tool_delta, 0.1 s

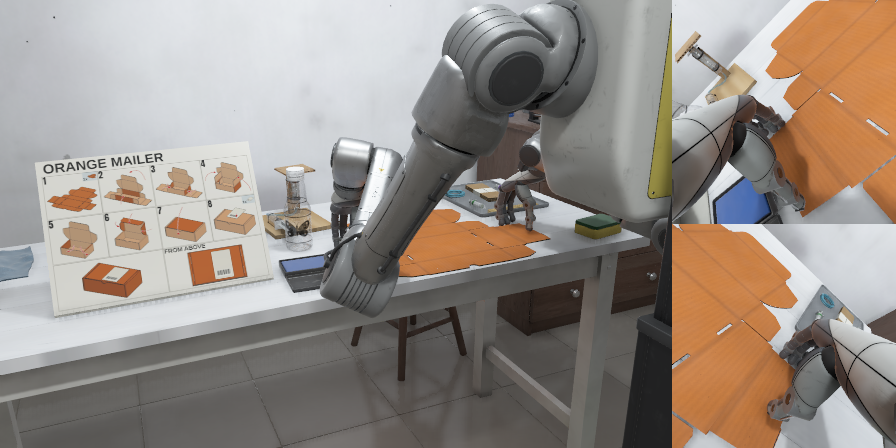R 424 493 1410, 5 99 -9, -44 10 89, 65, tips 12 11 134, 25 92 136, 6 91 136, -11 92 131. L 24 487 1253, 3 98 -17, 19 -17 -97, 101, tips 9 7 134, 25 -110 135, 6 -110 135, -11 -111 131. Base. Camera 1263, -1 32 95, 100 3 0

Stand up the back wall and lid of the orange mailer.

R499483505501499492499t500499500i500497500m500499501r500500500 L500518506499499505498t500500499i500501500m500503501r500500500 B500500500
